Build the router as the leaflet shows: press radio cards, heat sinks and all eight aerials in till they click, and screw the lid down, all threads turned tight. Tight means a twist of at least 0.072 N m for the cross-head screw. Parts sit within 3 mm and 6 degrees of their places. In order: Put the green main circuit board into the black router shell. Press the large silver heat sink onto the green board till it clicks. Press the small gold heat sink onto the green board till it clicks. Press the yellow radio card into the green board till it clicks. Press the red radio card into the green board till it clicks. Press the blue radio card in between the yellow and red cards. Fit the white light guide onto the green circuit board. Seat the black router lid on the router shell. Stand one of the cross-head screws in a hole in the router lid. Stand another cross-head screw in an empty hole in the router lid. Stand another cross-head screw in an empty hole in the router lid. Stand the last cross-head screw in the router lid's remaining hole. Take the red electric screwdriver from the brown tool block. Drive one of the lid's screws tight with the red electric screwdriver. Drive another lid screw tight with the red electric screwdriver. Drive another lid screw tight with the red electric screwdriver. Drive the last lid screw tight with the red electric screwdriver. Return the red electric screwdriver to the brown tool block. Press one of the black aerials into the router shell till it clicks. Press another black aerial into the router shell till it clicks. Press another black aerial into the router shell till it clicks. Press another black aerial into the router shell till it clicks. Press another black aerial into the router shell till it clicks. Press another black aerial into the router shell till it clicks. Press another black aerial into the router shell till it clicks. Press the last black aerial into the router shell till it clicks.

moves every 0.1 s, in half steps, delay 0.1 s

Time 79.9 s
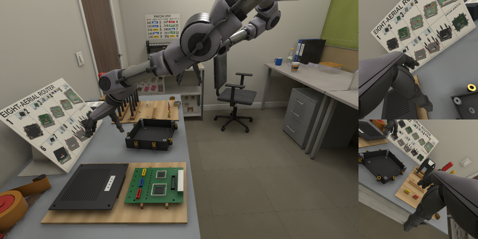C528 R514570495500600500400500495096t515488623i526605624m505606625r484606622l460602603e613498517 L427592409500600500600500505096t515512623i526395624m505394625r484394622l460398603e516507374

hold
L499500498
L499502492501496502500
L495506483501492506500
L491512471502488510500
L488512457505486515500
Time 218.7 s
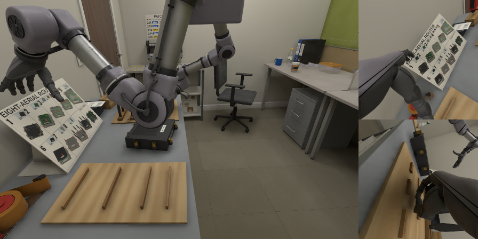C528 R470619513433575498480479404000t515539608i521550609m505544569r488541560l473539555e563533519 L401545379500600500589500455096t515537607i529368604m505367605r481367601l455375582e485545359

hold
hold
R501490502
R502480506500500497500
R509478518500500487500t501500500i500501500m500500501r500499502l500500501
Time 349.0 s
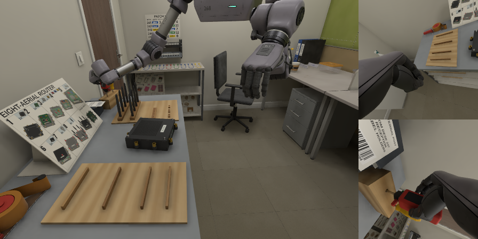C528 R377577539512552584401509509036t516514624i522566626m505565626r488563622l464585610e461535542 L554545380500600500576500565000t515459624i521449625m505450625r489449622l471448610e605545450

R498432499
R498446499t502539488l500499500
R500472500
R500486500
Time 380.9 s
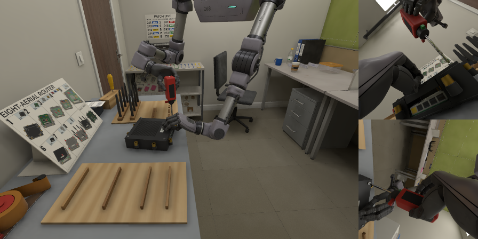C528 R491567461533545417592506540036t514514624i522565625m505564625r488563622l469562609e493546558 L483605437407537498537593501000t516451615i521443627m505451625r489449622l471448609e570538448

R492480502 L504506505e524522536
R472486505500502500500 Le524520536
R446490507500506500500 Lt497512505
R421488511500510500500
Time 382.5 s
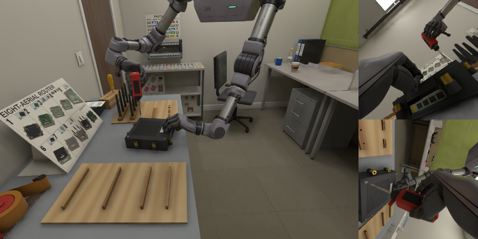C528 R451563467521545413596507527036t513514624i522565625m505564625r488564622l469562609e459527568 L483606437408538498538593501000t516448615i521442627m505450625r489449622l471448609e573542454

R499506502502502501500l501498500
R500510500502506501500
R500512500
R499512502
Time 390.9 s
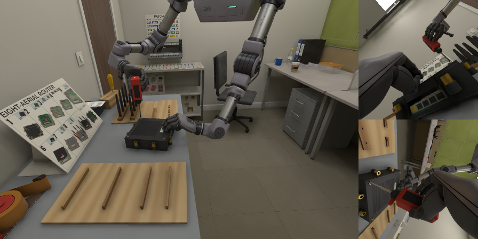C528 R451568466514546413598507520036t514513624i522565625m505564625r488563622l469562609e462529569 L483606437407538498538593501000t516449614i521442627m505450625r489449622l471448609e573542453

hold
hold
Rt504540488
R499504502500502500500
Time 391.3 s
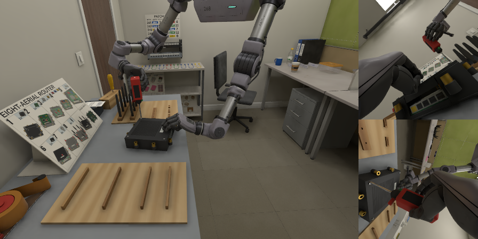C528 R451568466515546413598507520036t514513624i522565625m505564625r488563622l469562609e462529569 L483606437407538498538593501000t516449614i521442627m505450625r489449622l471448609e573542453

hold
hold
R502504501
hold
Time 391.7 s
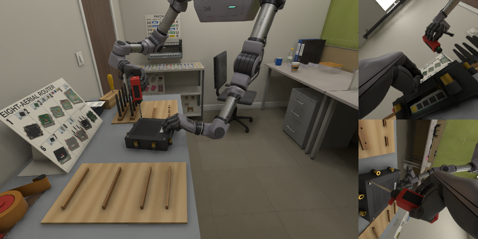C528 R451568466514546412598507519036t514513624i522565625m505564625r488563622l469561609e462529569 L483606437407538498538593501000t516449614i521442627m505450625r489449622l471448609e573542453

Rt503540488l501499500
hold
hold
hold
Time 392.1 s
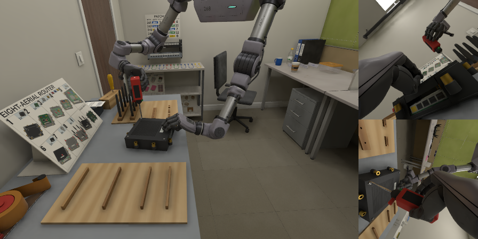C528 R451568466514546412598507519036t514514624i522565625m505564625r488563622l469561609e462529569 L483606437407538498538593501000t516449614i521442627m505450625r489449622l471448609e573542453

hold
hold
Rt502540488l501499500
hold
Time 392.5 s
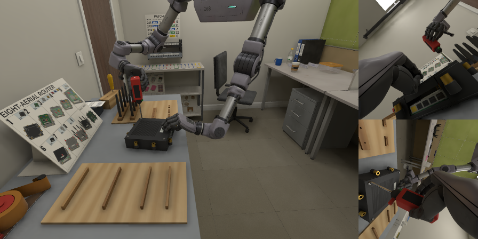C528 R451568466514546412598506519036t514514624i522565625m505564625r488563622l469561609e462529569 L483606437407538498538593501000t516449614i521442627m505450625r489449622l471448609e573542453

hold
R498502503500496500500l501498500
R496504503
R497508501
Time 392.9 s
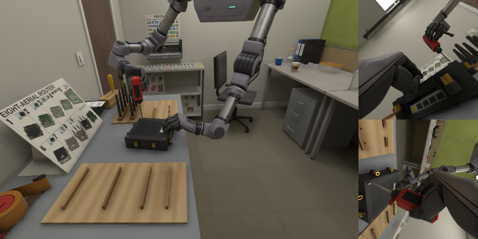C528 R451568466516546413598506521036t514513624i522565625m505564625r488563622l469561609e462529568 L483606437407538498538593501000t516449614i521442627m505450625r489449622l471448609e573542453

R499508502501500503500t501540488l502498499
hold
hold
R499508502501502503500l501500500
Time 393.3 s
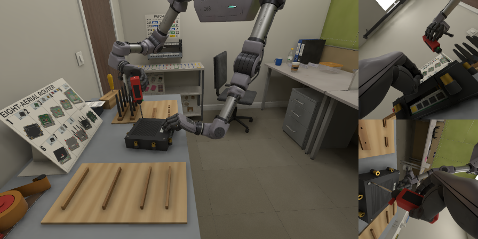C528 R451568466516546413598506521036t513513624i522565625m505564625r488563621l469560609e462530568 L483606437407538498538593501000t516449614i521442627m505450625r489449622l471448609e573542453

hold
hold
hold
hold
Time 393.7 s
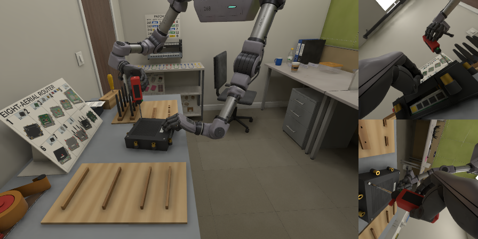C528 R451568466516545412598506521036t512513624i522565625m505564625r488563621l469561609e462530568 L483606437407538498538593501000t516449614i521442627m505450625r489449622l471448609e573542453

R500506504
hold
R500506504502502501500
hold
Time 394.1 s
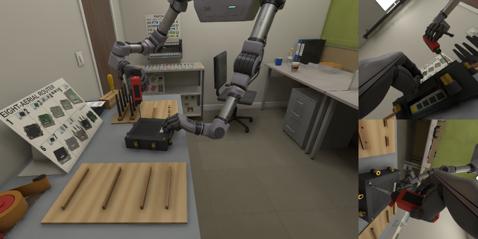C528 R451569466515545412598507520036t512513624i522564625m505564625r488563622l469562609e462529569 L483606437407538498538593501000t516449614i521442627m505450625r489449622l471448609e573542453

hold
hold
hold
hold
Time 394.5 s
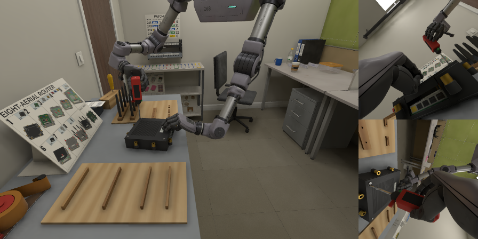C528 R451569466514546412598507520036t511513624i522564625m505564625r488564622l469562609e462529569 L483606437407538498538593501000t516449614i521442627m505450625r489449622l471448609e573542453

hold
R501504503502502501500
Rt505540489r500495499l501497499
hold
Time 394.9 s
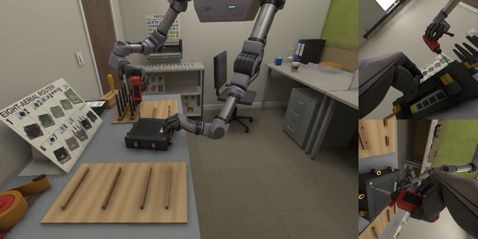C528 R451569466514546412598507519036t511513624i522564625m505564625r488564622l469563609e462529570 L483606437407538498538593501000t516449614i521442627m505450625r489449622l471448609e573542453

hold
hold
hold
hold
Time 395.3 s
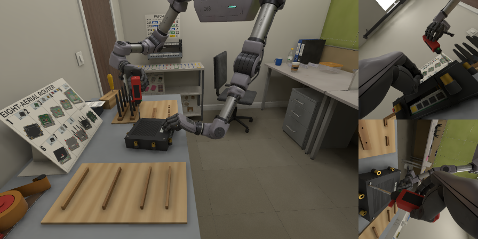C528 R451569466514546412598507519036t511513624i522564625m505564625r488564622l469563609e462529570 L483606437407538498538593501000t516449614i521442627m505450625r489449622l471448609e573542453

hold
R499502502501498498500
R499500502501496498500t506540489r500494498l501498500
R500504500
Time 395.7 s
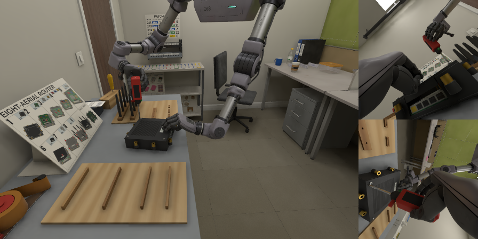C528 R451569466515546413598507521036t511513624i522564625m505564625r488564622l469563609e462529569 L483606437407538498538593501000t516449614i521442627m505450625r489449622l471448609e573542453

R502508501
R501508503
Rl501496499
hold
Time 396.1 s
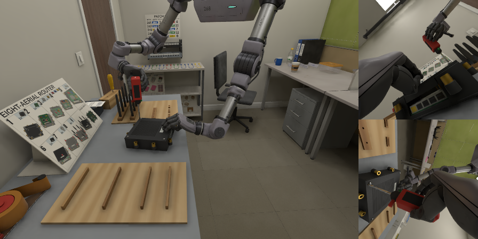C528 R451569466515546412598507521036t511513624i522564625m505564625r488564622l469563609e462530568 L483606437407538498538593501000t516449614i521442627m505450625r489449622l471448609e573542453

hold
hold
hold
Rt507541489l501497499
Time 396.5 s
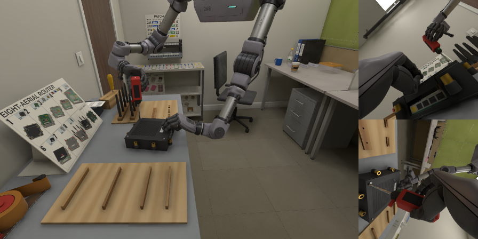C528 R451569466515546412598507521036t511513624i522564625m505564625r488564622l469562609e462530568 L483606437407538498538593501000t516449614i521442627m505450625r489449622l471448609e573542453

R501508503502502501500
hold
hold
R501508503l501499500
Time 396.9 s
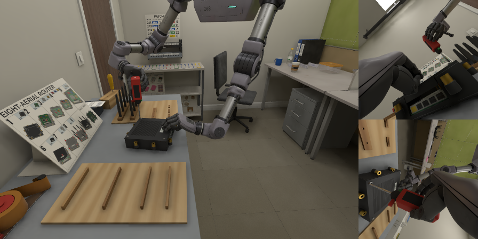C528 R451569466515546413598508520036t512513624i522564625m505564625r488563622l469562609e462530569 L483606437407538498538593501000t516449614i521442627m505450625r489449622l471448609e573542453

hold
R501508503501502498500
hold
hold
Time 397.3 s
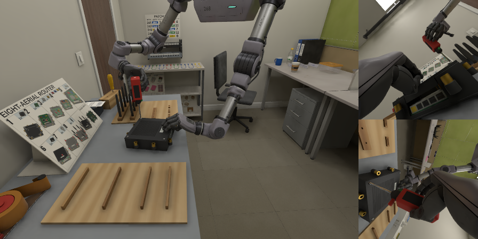C528 R451569466514546412598507520036t512513624i522564625m505564625r488563622l469562609e462529569 L483606437407538498538593501000t516449614i521442627m505450625r489449622l471448609e573542453

hold
hold
Rl501498500
hold
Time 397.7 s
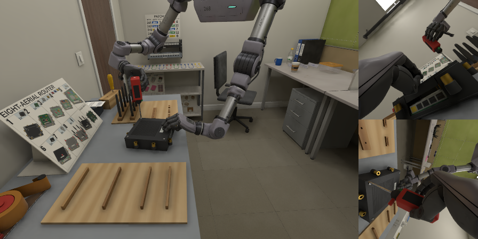C528 R451569466515546413598506520036t513513624i522564625m505564625r488563622l469562609e462529569 L483606437407538498538593501000t516449614i521442627m505450625r489449622l471448609e573542453

hold
Rl501497499
hold
hold
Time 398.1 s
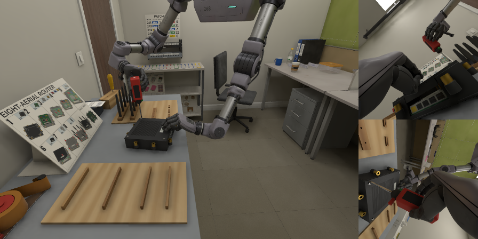C528 R451568466515546412598506520036t513513624i522564625m505564625r488563622l469560609e462529569 L483606437407538498538593501000t516449614i521442627m505450625r489449622l471448609e573542453

hold
Rl501500500
R501510503501502503500
hold
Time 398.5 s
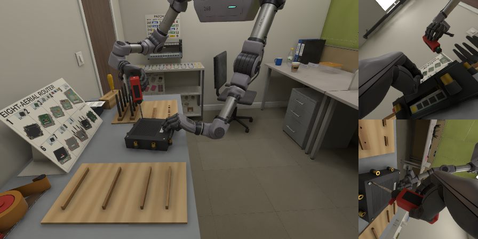C528 R451568466514546412598506519036t514513624i522565625m505564625r488562621l469560609e462529569 L483606437407538498538593501000t516449614i521442627m505450625r489449622l471448609e573542453

hold
hold
Rt503541488r500497499
hold
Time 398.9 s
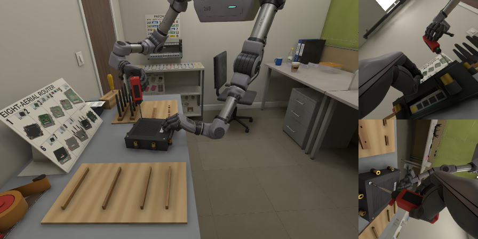C528 R451568466514546412598507519036t513513624i522564625m505564625r488562621l469560609e462529569 L483606437407538498538593501000t516449614i521442627m505450625r489449622l471448609e573542453

hold
hold
hold
hold
